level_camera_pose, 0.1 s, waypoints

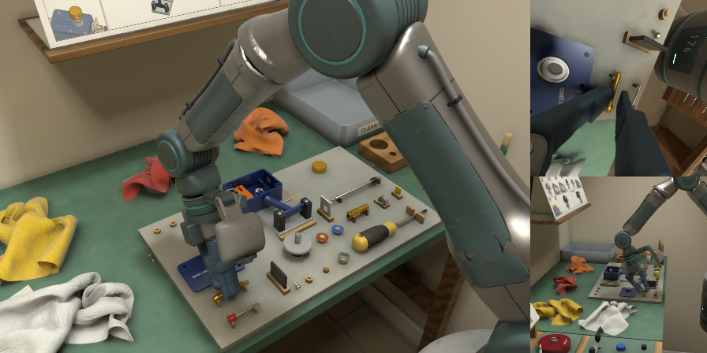R -57 650 546, 25 90 -36, 51 -44 -74, 13. Base. Camera 695, 0 60 80, 100 0 0
R486663387525590464551456426013 B500500500

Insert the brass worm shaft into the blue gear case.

R486666387 B499500500
